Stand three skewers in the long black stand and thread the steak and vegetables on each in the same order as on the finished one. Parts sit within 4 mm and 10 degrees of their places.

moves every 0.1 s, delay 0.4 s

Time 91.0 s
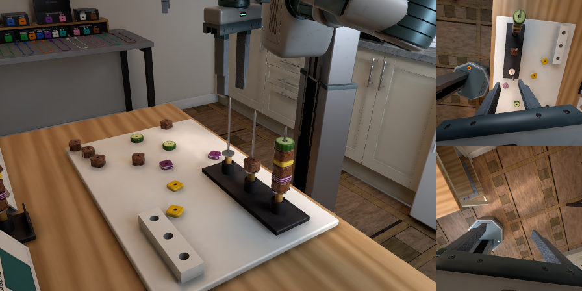C527 R445552660500600500492500600128e498463723 L506566452500600499433500426050e585523426

L495567515501487501500
L498568508501487501500
L500566504500488501500
L501557502500491501500
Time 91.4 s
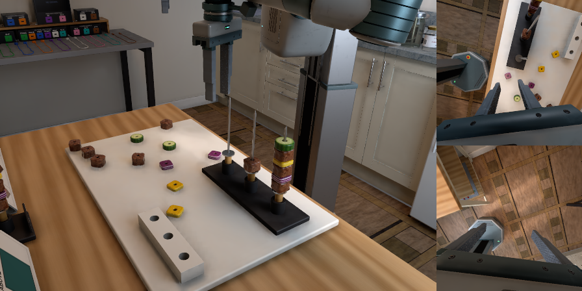C527 R445552660500600500492500600128e498463723 L499578466501600500445500417050e573521425

L501544501
L501527501
hold
hold
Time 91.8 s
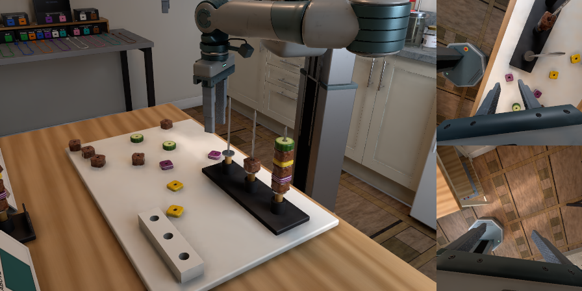C527 R445552660500600500492500600128e498463723 L498600469501600500457501410050e570526425

hold
L501499500
hold
hold
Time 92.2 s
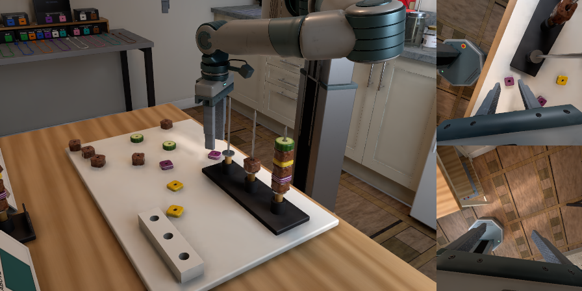C527 R445552660500600500492500600128e498463723 L498609469500600500460500408050e570528425

hold
L501499500
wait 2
L501509500
L501518500
L501525500e493503500
L501525500
L501518500
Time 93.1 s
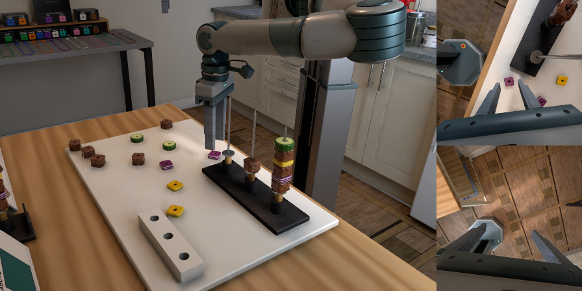C527 R445552660500600500492500600128e498463723 L498609469500600500460500408050e570529425

L501509500500499500500
hold
hold
hold
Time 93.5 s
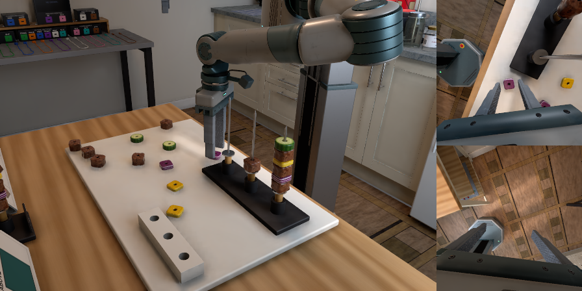C527 R445552660500600500492500600128e498463723 L498616469500600500460500408050e569530425

L501499501500500500479
hold
hold
hold
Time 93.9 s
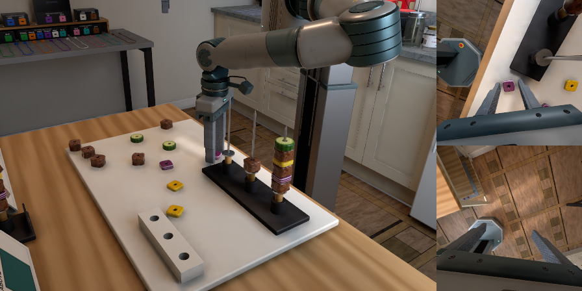C527 R445552660500600500492500600128e498463723 L498618469500600500460500408050e568530425

L501493500
L501481500500501500500
L501465500500503500500
L501449500500507500500
L502438499500511500500
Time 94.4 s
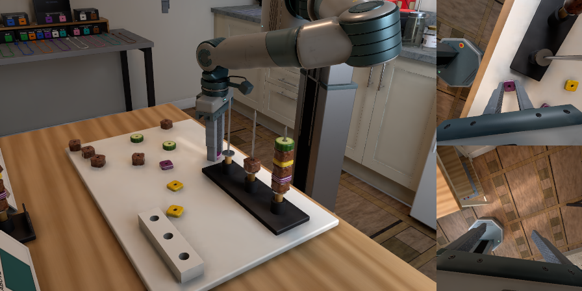C527 R445552660500600500492500600128e498463723 L498618469500600500460501408030e568530425

L503433496500513500500
L505432491500514500500
L508432486500514500500
L511434481500514500500
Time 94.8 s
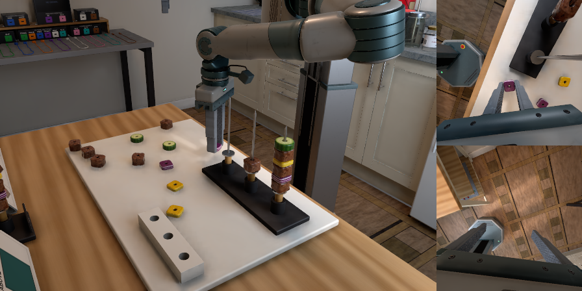C527 R445552660500600500492500600128e498463723 L498609469500600500458501409030e570528425

L514436475500514499500
L517440469500514499500
L519445463500515499500
L523457456500514500500
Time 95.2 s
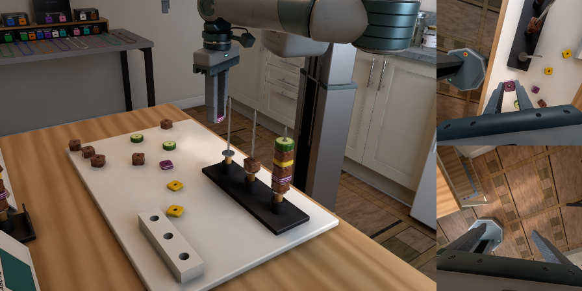C527 R445552660500600500492500600128e498463723 L499588466500600500445500417030e574524425

L527474449500514500500
L530490443499514500500
L531502441499514499500
L528507445499512499500
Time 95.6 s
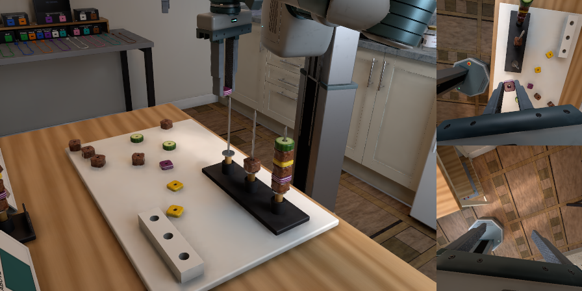C527 R445552660500600500492500600128e498463723 L504568457500600501432500427030e580522425

Re499499499 L523507455499509500500e523509505
L516505469499506500500
hold
L504501494
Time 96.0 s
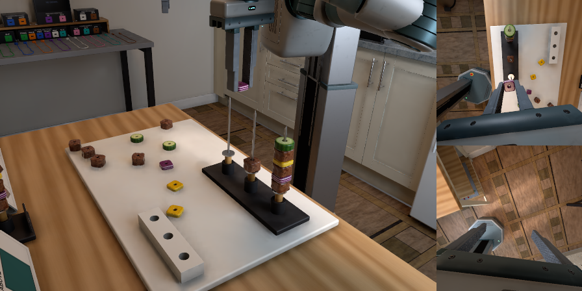C527 R445552660500600500492500600128e498463723 L513562439500600501421500438030e592523427

hold
hold
hold
hold
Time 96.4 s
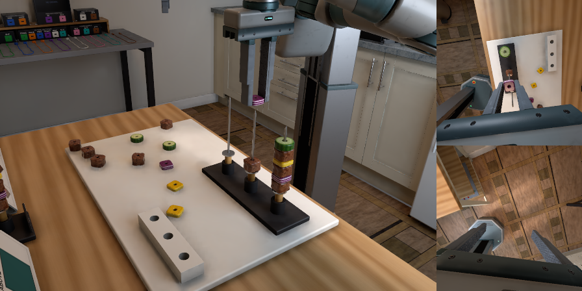C527 R445552660500600500492500600128e498463723 L518564427500600501416501445030e598526428

hold
L501499502
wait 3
L501505501
L501512501
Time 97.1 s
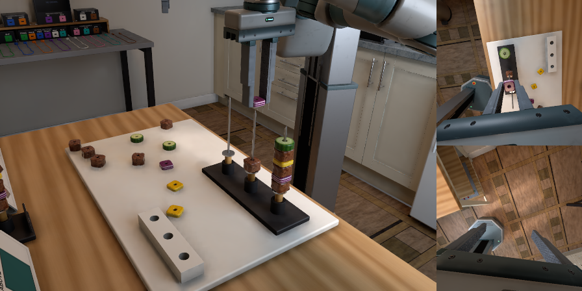C527 R445552660500600500492500600128e498463723 L519564426500600500416501445030e598526428

L501520501
L500527501
L501538501
L501549502
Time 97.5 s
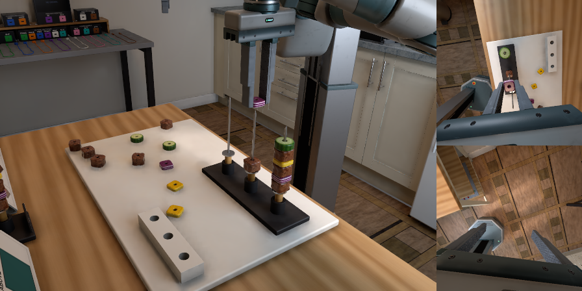C527 R445552660500600500492500600128e498463723 L519565427500600500416501445030e599526428

L501556501
L501556501
L501545501
L501532501
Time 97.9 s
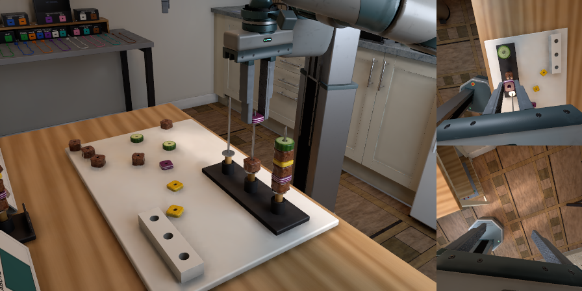C527 R445552660500600500492500600128e498463723 L519575427501600500416501445030e601527429

L501517501
L501508501
hold
hold
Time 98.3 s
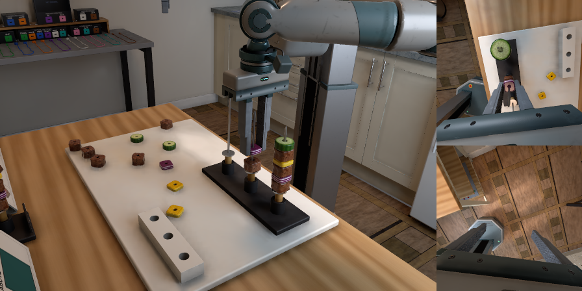C527 R445552660500600500492500600128e498463723 L519592427501600500416501445030e603527430

hold
L501498501500500500519
L501495501
L500485502
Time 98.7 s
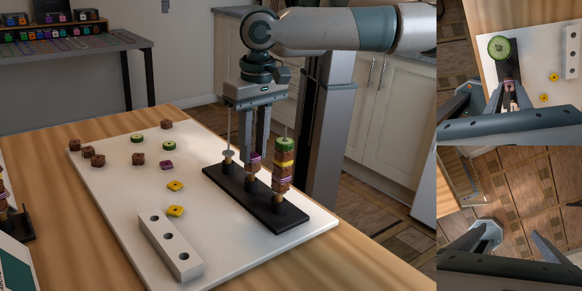C527 R445552660500600500492500600128e498463723 L519596427500600500416501445030e603527430

L496472503
L485457508500503500500
L473448514500507500500
L463443519500509500500
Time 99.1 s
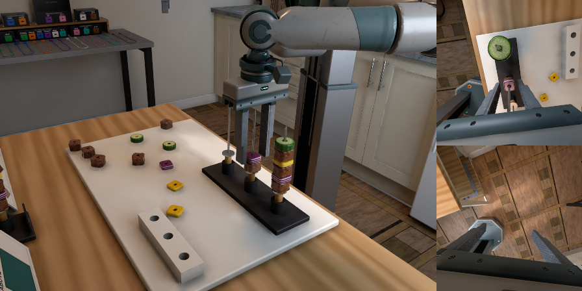C527 R445552660500600500492500600128e498463723 L519595427501600500416501445049e603527430

L458443522500510500500
L454445523500511500500
L452449525500511500500e437482494
L447457527500511500500e435480496
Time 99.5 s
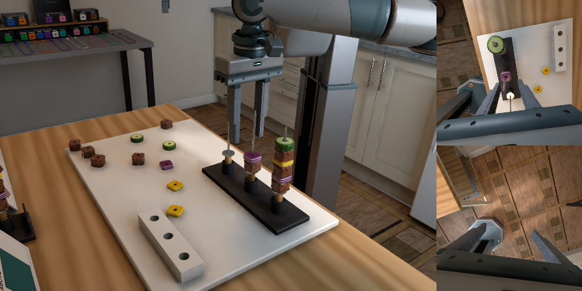C527 R445552660500600500492500600128e498463723 L513582429500600500414500449049e599526429

L442468530500511500500e431477500
L440489531499511500500
L440509530499511500500
L444530528500511501500
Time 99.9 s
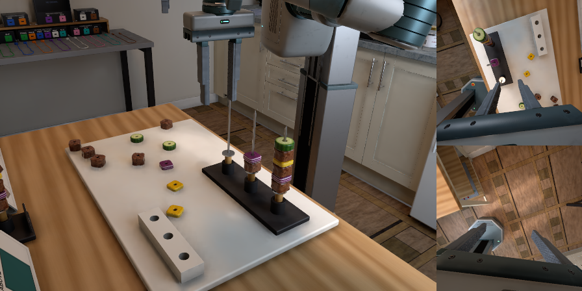C527 R445552660500600500492500600128e498463723 L498565437500600500409501460049e581522425

L449543526500511501500
L454552523500511501500
L457556522500511501500
L459559520500511501500
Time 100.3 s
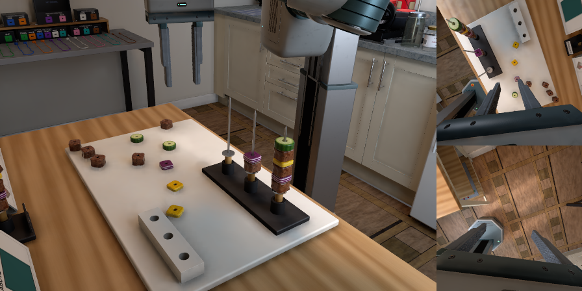C527 R445552660500600500492500600128e498463723 L479562446501600500404501471049e560516426

L461561520500510501500e460519511
L466564517500510501500e464520511
L471564515500510501500e469520511
L481557510500508501500
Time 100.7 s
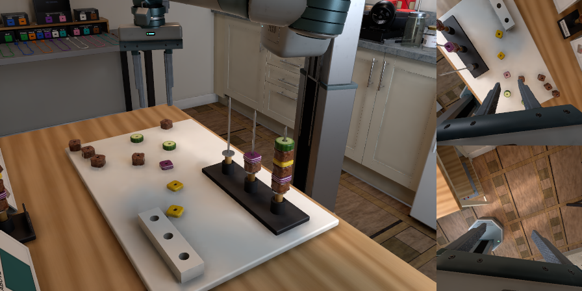C527 R445552660500600500492500600128e499463723 L463578454501600500401501483049e545519428

L490546506
L497529502
L500514501500501501500
hold
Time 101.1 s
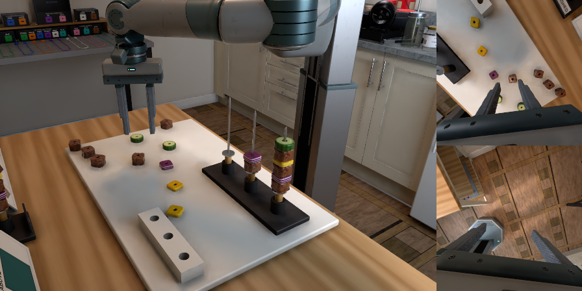C527 R445552660500600500492500600128e499463723 L452599459501600500400501494049e533525432

L501501500
hold
hold
L501499500
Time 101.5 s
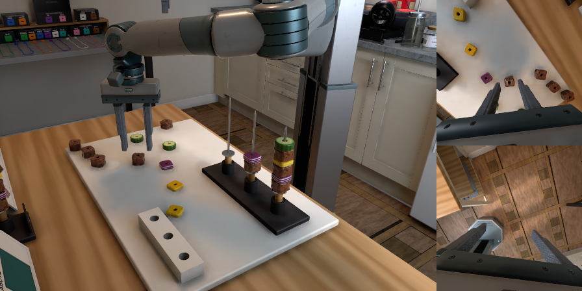C527 R445552660500600500492500600128e499463723 L450609460501600500400501498049e529529433

hold
hold
L501499499
hold
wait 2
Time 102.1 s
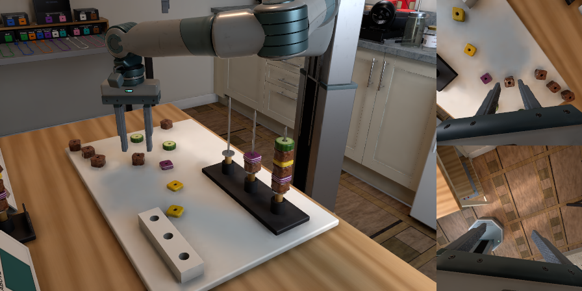C527 R445552660500600500492500600128e499463723 L450609460501600500400501498049e530530433

L501506501
L501513501
L501518501
L501518501
L501512501
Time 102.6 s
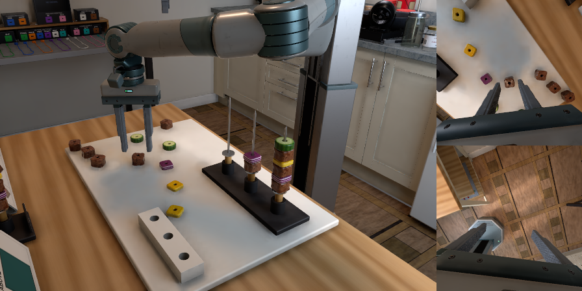C527 R445552660500600500492500600128e499463723 L450609460500600500400500498049e530530433

hold
L501501500
hold
hold
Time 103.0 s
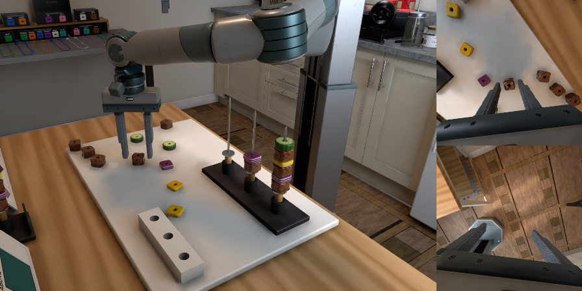C527 R445552660500600500492500600128e499463723 L450614460501600500400501498049e529532433

L501499500500500500478
hold
hold
hold
L502493500
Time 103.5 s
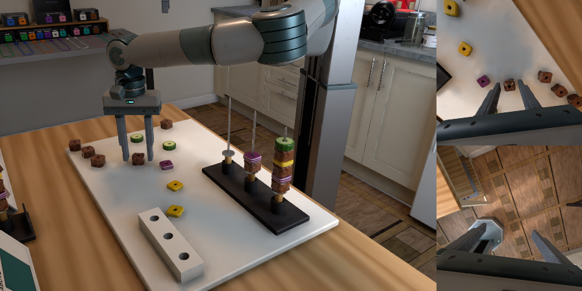C527 R445552660500600500492500600128e499463723 L450616460501600500400501498049e529532433

L506481498500499500500
L515467493500497500500
L529457487500493500500
L541453482500490500500
L550452477500488500500
